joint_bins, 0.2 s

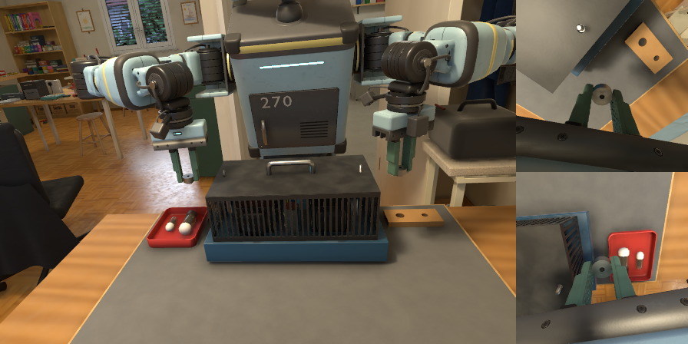R joints 121 52 -92 116 93 -90 -125, 453 -237 393, 0 -1 -100, 15 -99 1, 25. L joints 121 49 -93 116 93 -90 95, 453 217 394, 0 1 -100, -49 87 1, 26. Torso joints 412. Base. Camera 1102 20 691, -90 -14 -41, -11 99 -9

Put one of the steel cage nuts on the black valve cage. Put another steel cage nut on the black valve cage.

133 118 138 138 139 121 87 0 136 117 134 136 140 123 208 0 128 128 128 128
